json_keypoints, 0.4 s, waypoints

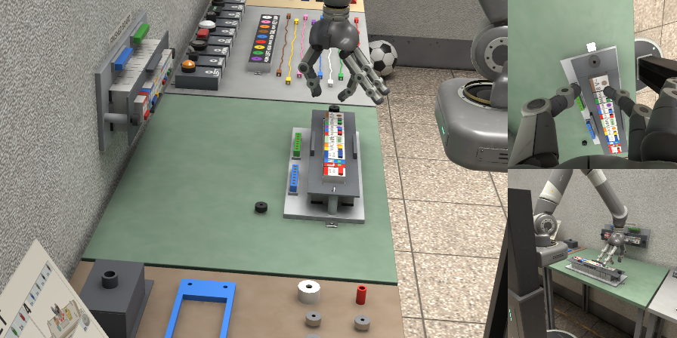R 378 -270 138, -1 -1 -100, -96 29 0, 40, tips 0 -33 176, 30 123 159, 0 30 178, -30 123 159. Camera 418 1530 837, 7 -89 -45, -100 -9 4
{"arm": {"points": [379.1, -269.4, 257.7, 407.1, -278.8, 137.6, 349.7, -261.4, 137.8], "thumb": [0.0, -32.9, 175.8], "index": [30.3, 122.9, 158.7], "middle": [0.0, 30.4, 177.8], "ring": [-30.3, 123.1, 158.5]}}

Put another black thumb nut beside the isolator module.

{"arm": {"points": [399.3, -211.7, 257.8, 427.6, -203.1, 137.7, 370.1, -221.4, 138.0], "thumb": [0.0, -33.2, 175.7], "index": [30.3, 124.8, 156.9], "middle": [0.0, 30.6, 177.8], "ring": [-30.3, 125.1, 156.6]}}
